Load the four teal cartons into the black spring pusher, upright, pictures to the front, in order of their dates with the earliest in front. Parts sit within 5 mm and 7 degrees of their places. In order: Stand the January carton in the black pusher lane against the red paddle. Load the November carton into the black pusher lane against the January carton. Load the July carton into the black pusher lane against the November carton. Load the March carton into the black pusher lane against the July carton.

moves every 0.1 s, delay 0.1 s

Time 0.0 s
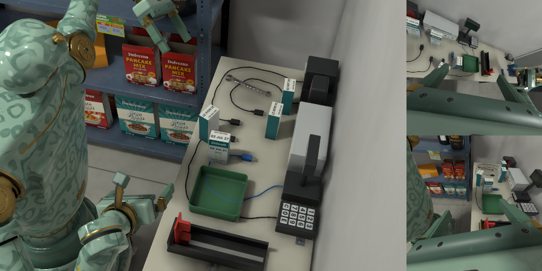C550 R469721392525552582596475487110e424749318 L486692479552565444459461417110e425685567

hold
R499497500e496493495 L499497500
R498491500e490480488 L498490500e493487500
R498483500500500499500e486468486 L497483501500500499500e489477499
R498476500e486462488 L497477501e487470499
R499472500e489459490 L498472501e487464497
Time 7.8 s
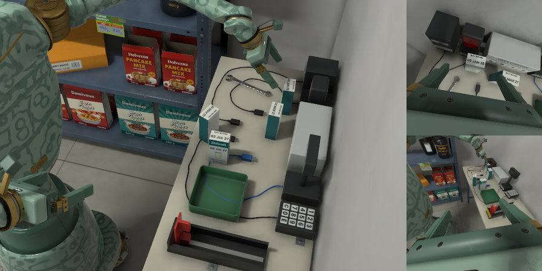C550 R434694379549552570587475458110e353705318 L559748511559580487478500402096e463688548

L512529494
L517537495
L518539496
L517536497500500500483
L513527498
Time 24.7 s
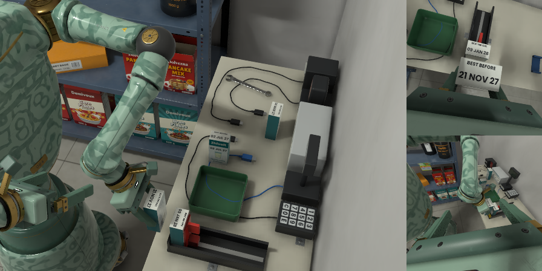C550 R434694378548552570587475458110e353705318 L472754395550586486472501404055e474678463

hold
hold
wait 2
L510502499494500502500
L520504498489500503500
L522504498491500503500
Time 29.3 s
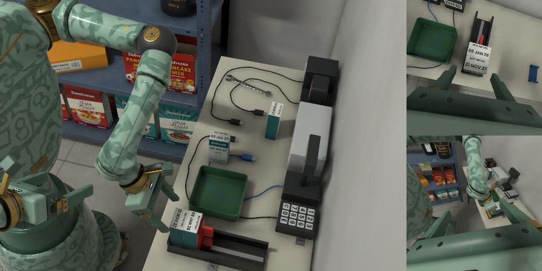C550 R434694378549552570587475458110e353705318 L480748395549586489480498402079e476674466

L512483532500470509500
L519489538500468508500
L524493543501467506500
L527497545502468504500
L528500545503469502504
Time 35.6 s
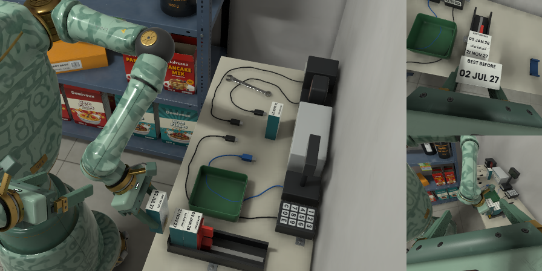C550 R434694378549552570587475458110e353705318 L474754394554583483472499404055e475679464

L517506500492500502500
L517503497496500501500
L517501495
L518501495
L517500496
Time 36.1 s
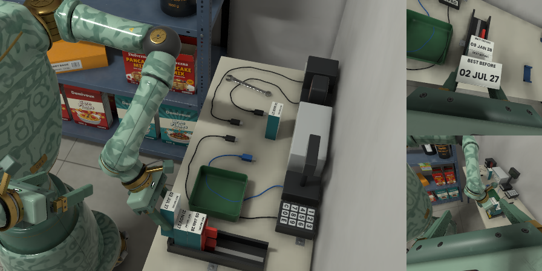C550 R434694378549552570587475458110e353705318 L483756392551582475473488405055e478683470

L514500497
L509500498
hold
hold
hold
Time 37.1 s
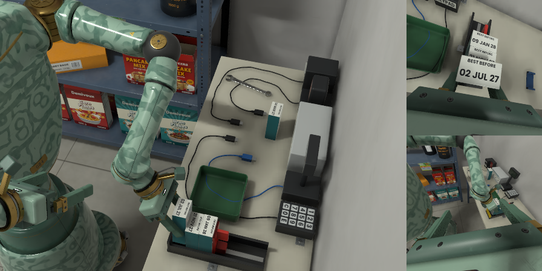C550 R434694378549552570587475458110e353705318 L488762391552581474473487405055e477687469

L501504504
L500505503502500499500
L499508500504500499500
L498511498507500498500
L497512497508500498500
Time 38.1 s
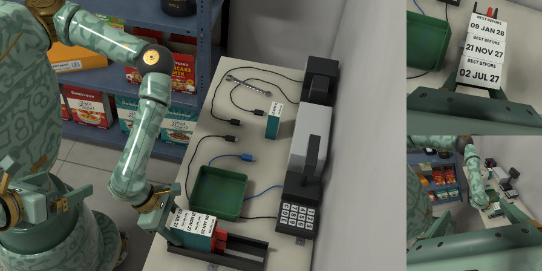C550 R434694379549552570587475458110e353705318 L487770391556581484472500404055e473690462

L500502500500500500500
L500500500
hold
hold
hold
L500499500
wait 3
L500500500500500500523
hold
hold
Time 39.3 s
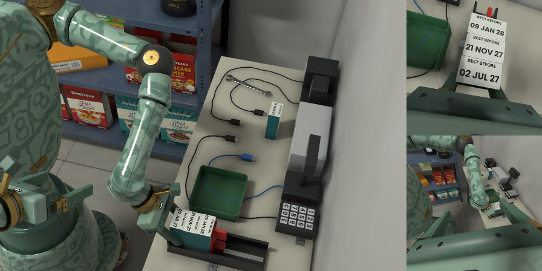C550 R434694378549552570587475458110e353705318 L487770391556581484472500404073e473690461

hold
hold
hold
L494485502
L487470504
L482460506
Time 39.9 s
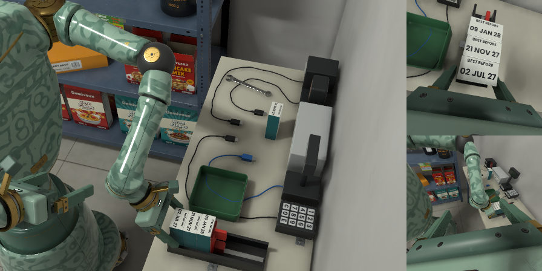C550 R434694378548552570587475458110e353705318 L485765391556581484472500404078e474688462

L482456508
L492459517
L504467530500500500503
L516478540
L524486545
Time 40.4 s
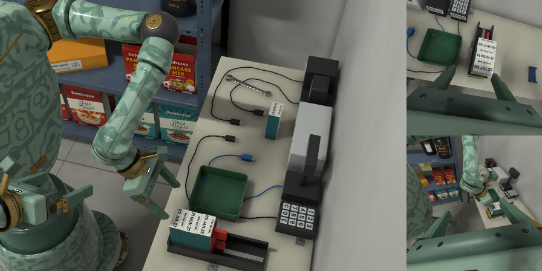C550 R434694378549552570587475458110e353705318 L484744404556581483472499404081e478671475

L528491547501500500500
L530494547501501500500e505494554
L530497546e501496552
L530498546e497499552
Re500499500 L531498546500500499500
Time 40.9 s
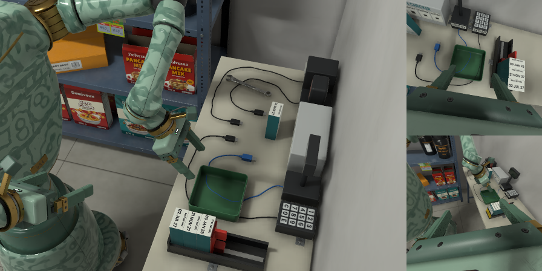C550 R434693378548552570587475458110e352705318 L500741429555581483471500404081e481669505

L531500546500500499503
L531502545e488505548
L532501544e486505542
L531502544500501499500e485506537
L532503544
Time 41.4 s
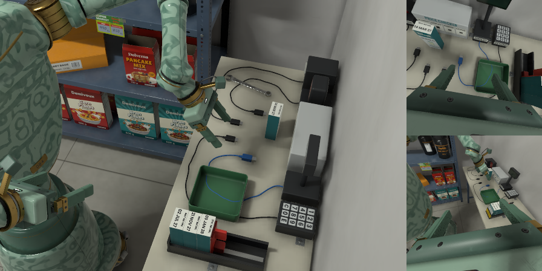C550 R434694379549552570587475458110e353705317 L518742454556581482470500405084e474672531

L533504543
L533507543
L534508542500500499503
L534510541500501499504
L533513537
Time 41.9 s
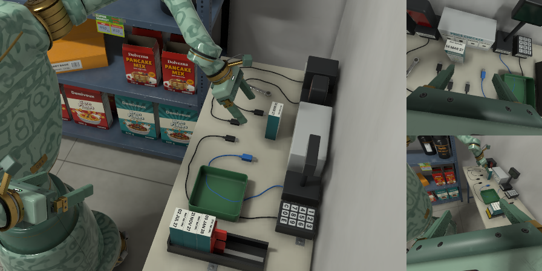C550 R434694378549552570587475458110e353705318 L538747477556580481468500405088e467678543

L530514532
L519510520500500499500
L508504508
hold
hold
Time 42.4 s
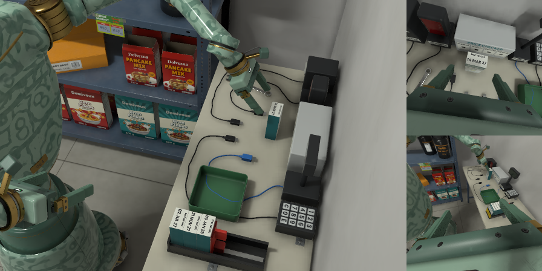C550 R434694379549552570587475458110e353705317 L547751487557580481468500405088e466680544

hold
hold
L508517495
L517535490500501500500
L519540490
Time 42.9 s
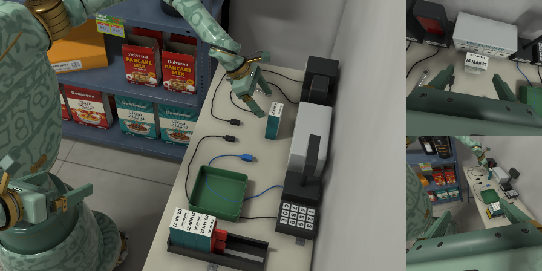C550 R434693379549552570587475458110e353705317 L549757485557580481468500405088e468681542

L517536493500500500483
L511527496
L507518498
L504509499
hold
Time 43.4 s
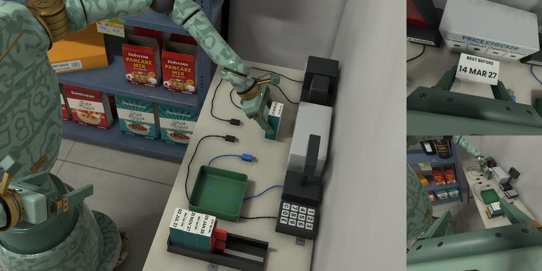C550 R434694379549552570587475458110e353705317 L556773482556580481467500405071e475689529

hold
L499499501500500499481
hold
hold
hold
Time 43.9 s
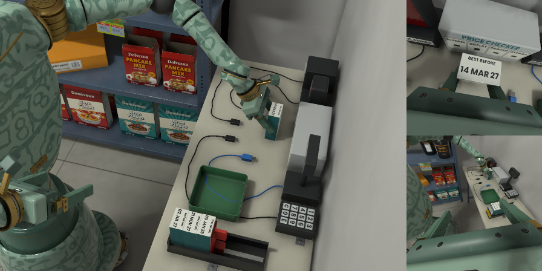C550 R434694378549552570587475458110e353705317 L556773482557580480467500405055e475690529

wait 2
L500480500
L499460500
L498449499499500501500e494475514
L497445498e494474512
L493446493500499500500
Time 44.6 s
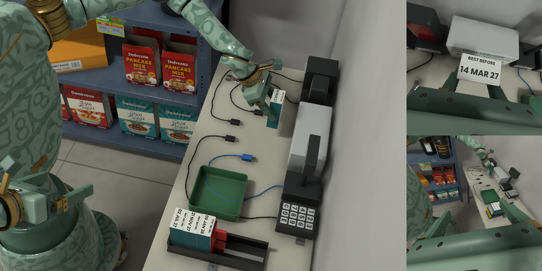C550 R434694379548552570587475458110e353705317 L556752482557580480468499405055e472680535

L487450486
L477463476
L468477467
L464489462500499501500
L462496460e507491487
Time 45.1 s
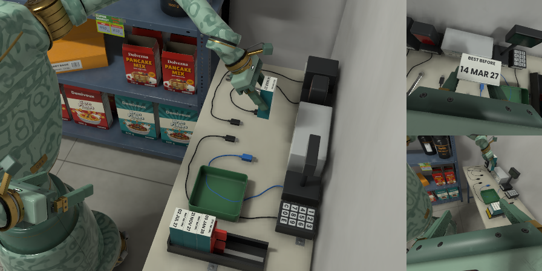C550 R434694379548552570587475458110e353705317 L544735470557580481469500405055e470674537

L461499458e509490481
L461500459500500500500
L462499460
L462499460500499500500
L461500460
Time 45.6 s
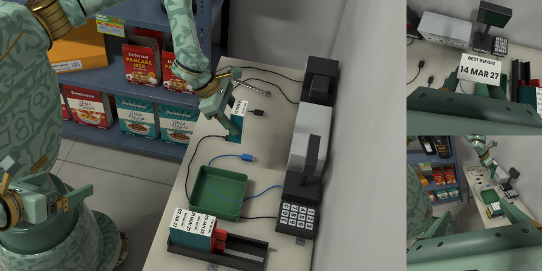C550 R434694379548552570587475458110e353705317 L521735445558580482470500405055e476669524

L461500460e511491462
L461499459e508488458
L461499460
L462499460500499500500
L462500460
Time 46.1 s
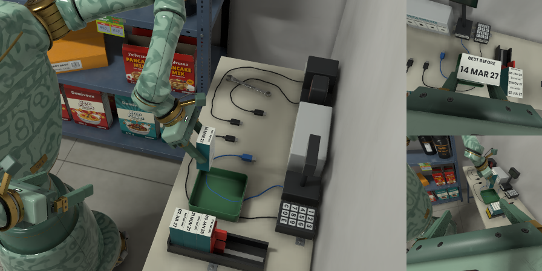C550 R434694379548552570587475458110e353705317 L499735423558580483471500404055e480664499

L462499460
L462499461
L464500464
L468501467e489499458
L473506471500499500500e488503461
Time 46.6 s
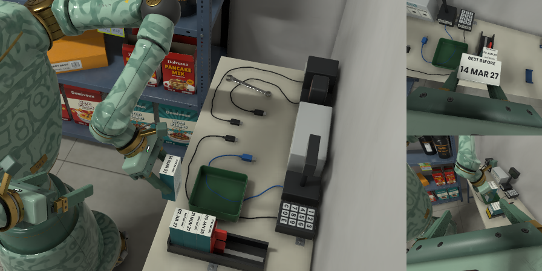C550 R434694378548552570587475458110e353705318 L479735402558580483471500404055e476663473

L478513476e490509468
L486523484e494515478
L495530492e498520487
L500532497e501521494
L502527499e500519495
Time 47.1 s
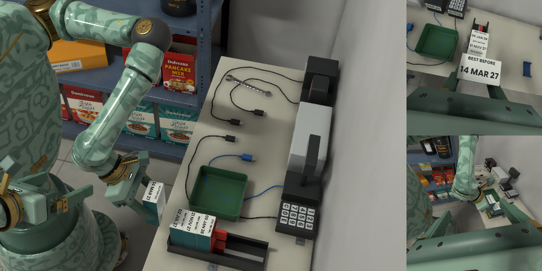C550 R434694378549552570587475458110e353705317 L473748394558580484473500404055e473672461

L501517500e500510498
L500507501e501504501
hold
hold
hold
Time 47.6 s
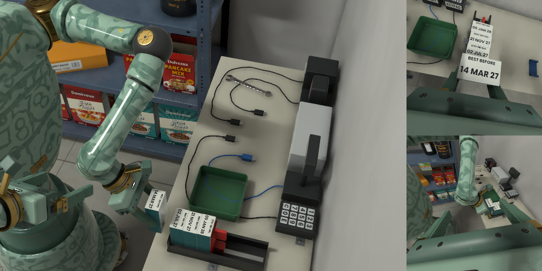C550 R434694378549552570587475458110e353705317 L473753395558580483472500404055e473675460

hold
L508502499494500502500e505501510
L516505498489500503500e509504518
L519505498491501502500e508505517
L518503497496501501500
L517500495
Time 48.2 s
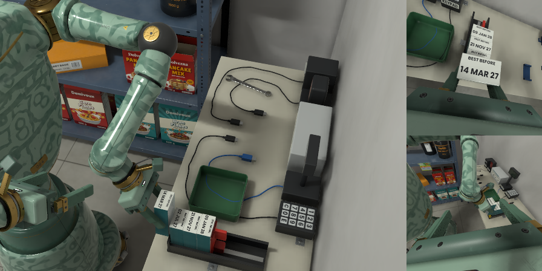C550 R434694379548552570587475458110e353705317 L479755394555579475472489405055e476677466

L518500495
L518500495499500500500
L515500497
L508500499
L503500500
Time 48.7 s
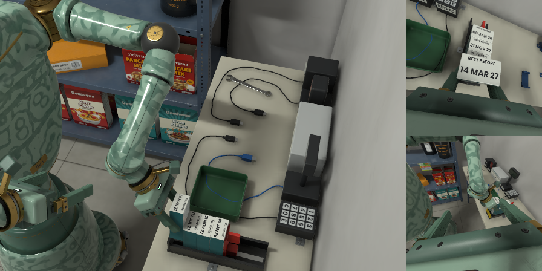C550 R434694378549552570587475458110e353705318 L488755391554579473472487405055e477679468

hold
hold
L502507500
L503513500501500500500
L503515500
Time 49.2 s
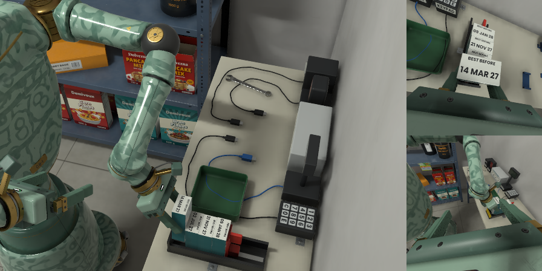C550 R434694379549552570587475458110e353705318 L488758391554580474472488405055e477681468

L502512500
L501508502
L501504504
L500505503502500499500
L499508500504499498500
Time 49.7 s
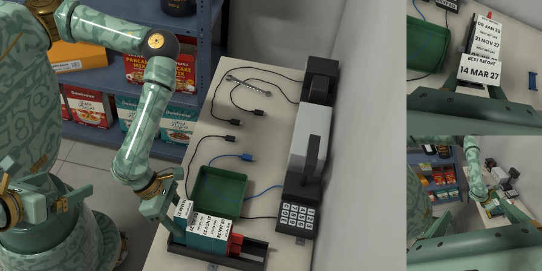C550 R434694379549552570587475458110e353705318 L488763392555580474472489405055e476684467

L498511497507499498500
L498512497508500498500
L498512498506500499500
L499510499503500499500
L500506499
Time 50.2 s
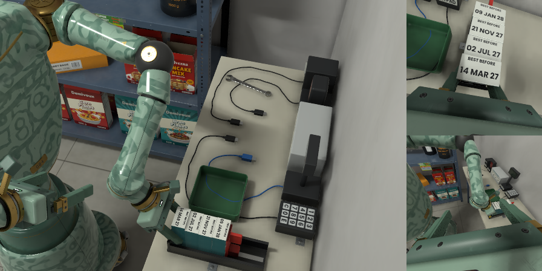C550 R434694378549552570587475458110e353705318 L487769391557580483472500404055e473686461

hold
hold
hold
L500500500
hold
hold
hold
L500499500
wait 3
L501500500500500500523
hold
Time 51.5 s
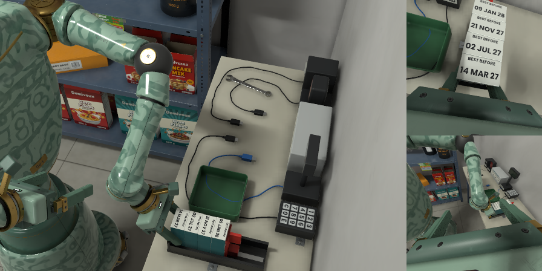C550 R434694378549552570587475458110e353705318 L487769391558580483472500404055e473687460

hold
hold
hold
hold
L493486502
L487471504
